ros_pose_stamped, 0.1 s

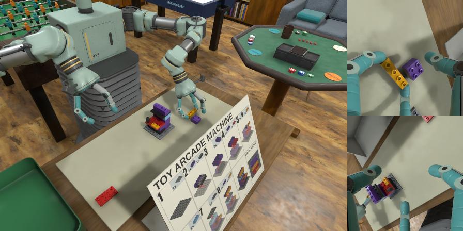R 476 -256 186, 57 12 -82, -80 -17 -58, 87, tips 0 -52 147, 45 25 146, -44 25 147. L 606 90 38, 57 4 -82, 82 6 57, 73, tips 0 44 147, 39 -22 146, -39 -22 146. Base. Camera 957 -500 656, -45 56 -69, 75 66 5
right_pose: {position: {x: 0.4757, y: -0.2561, z: 0.1857}, orientation: {x: -0.741, y: 0.599, z: -0.191, w: 0.235}}
right_gripper: {position: 0.0867}
right_thumb: {thumb_x: 0.0000, thumb_y: -0.0515, thumb_z: 0.1467}
right_index: {index_x: 0.0446, index_y: 0.0255, index_z: 0.1465}
right_middle: {middle_x: -0.0443, middle_y: 0.0254, middle_z: 0.1467}
left_pose: {position: {x: 0.6064, y: 0.0896, z: 0.0384}, orientation: {x: 0.652, y: 0.697, z: 0.218, w: 0.206}}
left_gripper: {position: 0.0730}
left_thumb: {thumb_x: 0.0000, thumb_y: 0.0444, thumb_z: 0.1466}
left_index: {index_x: 0.0386, index_y: -0.0219, index_z: 0.1465}
left_middle: {middle_x: -0.0388, middle_y: -0.0222, middle_z: 0.1464}
base: {forward: 0.0000, left: 0.0000, turn_left: 0.000}

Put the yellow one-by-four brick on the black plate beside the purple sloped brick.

right_pose: {position: {x: 0.4760, y: -0.2564, z: 0.1855}, orientation: {x: -0.741, y: 0.599, z: -0.191, w: 0.235}}
right_gripper: {position: 0.0869}
right_thumb: {thumb_x: 0.0000, thumb_y: -0.0518, thumb_z: 0.1467}
right_index: {index_x: 0.0448, index_y: 0.0255, index_z: 0.1464}
right_middle: {middle_x: -0.0441, middle_y: 0.0262, middle_z: 0.1467}
left_pose: {position: {x: 0.6063, y: 0.0899, z: 0.0379}, orientation: {x: 0.652, y: 0.696, z: 0.218, w: 0.207}}
left_gripper: {position: 0.0644}
left_thumb: {thumb_x: 0.0000, thumb_y: 0.0404, thumb_z: 0.1456}
left_index: {index_x: 0.0326, index_y: -0.0189, index_z: 0.1455}
left_middle: {middle_x: -0.0338, middle_y: -0.0192, middle_z: 0.1454}
base: {forward: 0.0001, left: 0.0001, turn_left: 0.000}
